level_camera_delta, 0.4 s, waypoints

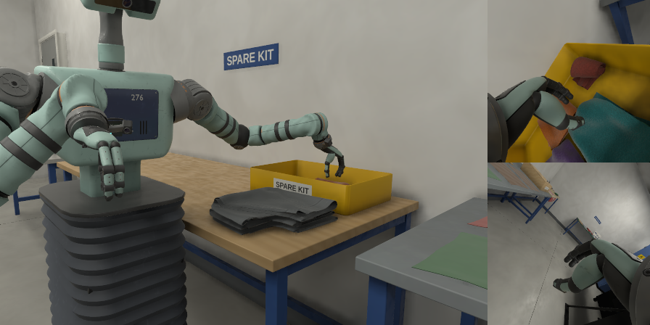R -199 128 519, 17 95 -26, 51 -31 -80, 37, tips 13 14 104, 17 64 105, 3 64 105. L 321 246 1253, -6 100 1, -87 -4 -48, 39, tips 13 -14 105, 18 -65 106, 3 -65 106. Base. Camera 349, 0 16 99, 100 0 0

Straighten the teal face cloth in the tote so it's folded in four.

R500500500500500500501t500500500i500500500m500501500 L499507504498486495501t500500500i500500500m500500500 B500500500
